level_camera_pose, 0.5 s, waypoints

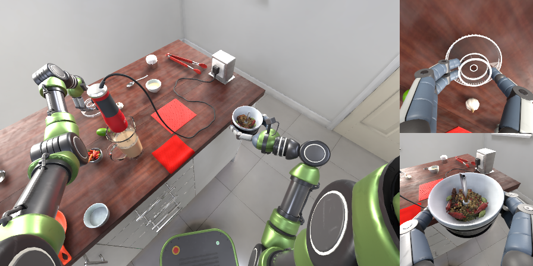R 173 539 405, -36 35 86, 92 0 39, 99, tips 0 -58 145, 12 58 147, -12 58 147. L -531 659 602, 0 100 -1, 9 1 100, 52, tips 0 50 145, 12 -20 147, -12 -18 147. Base. Head -9 56. Camera 696, 0 83 56, 100 0 0
R543635351464535586592500539099t500500500i500500500m500500500 L367665400500600499509501600052t500500500i500500500m500500500 B500500500 E500500

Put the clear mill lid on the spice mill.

R543635351464535586592500539084t500530500i500476501m500478501 L367665400500600500509500600037i500508499m500502500
